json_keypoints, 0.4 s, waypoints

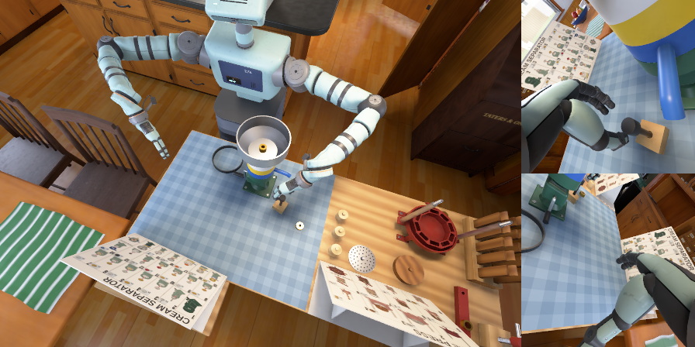R 499 -201 201, 0 0 -100, 58 81 0, 81, tips 13 -30 90, 18 108 91, 3 109 93. L 511 319 147, 0 -1 -100, -64 77 0, 39, tips 13 -13 104, 20 -65 105, 5 -65 105. Base. Camera 877 320 970, -45 -12 -88, -32 95 3
{"right": {"points": [498.6, -201.4, 320.6, 469.4, -242.1, 200.5, 528.2, -160.5, 200.7], "thumb": [12.9, -29.8, 90.3], "index": [17.8, 108.1, 91.5], "middle": [3.2, 108.8, 92.7]}, "left": {"points": [511.5, 319.7, 266.7, 492.3, 341.6, 146.6, 530.1, 296.4, 146.8], "thumb": [12.8, -13.5, 104.1], "index": [19.9, -64.7, 105.0], "middle": [5.1, -65.3, 104.9]}, "base": [0.0, 0.0, 0.000]}

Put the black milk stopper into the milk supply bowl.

{"right": {"points": [498.3, -201.9, 320.7, 469.2, -242.3, 200.5, 527.9, -160.9, 200.8], "thumb": [12.9, -30.3, 90.2], "index": [18.0, 107.6, 92.1], "middle": [3.1, 108.8, 92.6]}, "left": {"points": [510.8, 317.9, 224.3, 491.6, 340.1, 104.2, 529.6, 294.6, 104.3], "thumb": [12.9, -13.1, 104.2], "index": [19.9, -64.9, 105.0], "middle": [5.1, -65.7, 104.9]}}
